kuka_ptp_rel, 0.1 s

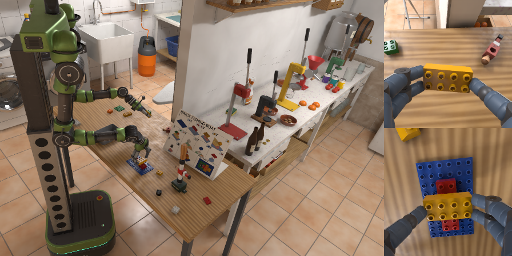R joints 4 -17 110 21 -58 145, 412 -214 65, 0 -2 -100, -90 -43 0, 57, tips 0 -37 145, 12 37 146, -12 37 146. L joints 1 -14 108 40 -51 77, 530 193 121, 64 17 -75, 28 -96 2, 57, tips 0 36 144, 12 -38 147, -12 -38 146. Torso joints 816. Base. Camera 133 -1497 1259, 34 74 -58, 93 -33 12

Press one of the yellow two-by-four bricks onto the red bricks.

R: GRIP(42.2)
L: GRIP(42.2)
